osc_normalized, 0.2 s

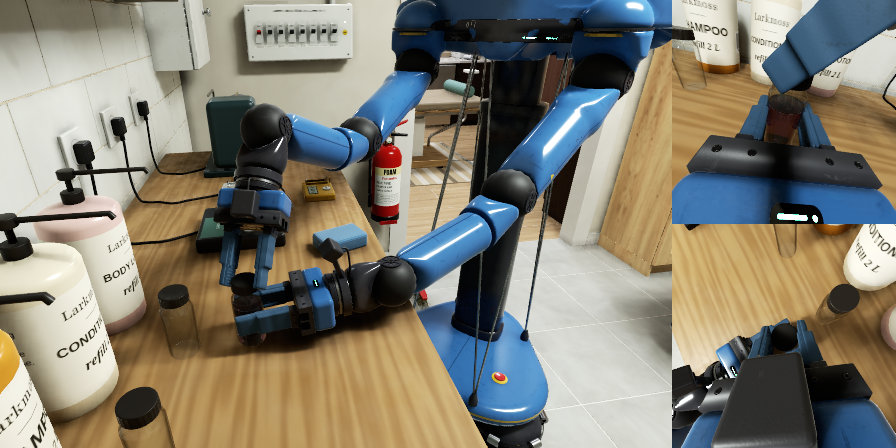R 858 -79 105, 57 28 -77, 44 -90 0, 37. L 862 -84 46, 76 -64 -7, -65 -76 0, 42. Camera 1172 309 423, -72 -53 -44, -59 81 -1

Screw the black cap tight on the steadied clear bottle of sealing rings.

[0.001, 0.000, 0.000, -0.001, 0.001, -0.321, 1.00, 0.000, 0.000, 0.000, 0.000, 0.000, 0.000, 0.30]
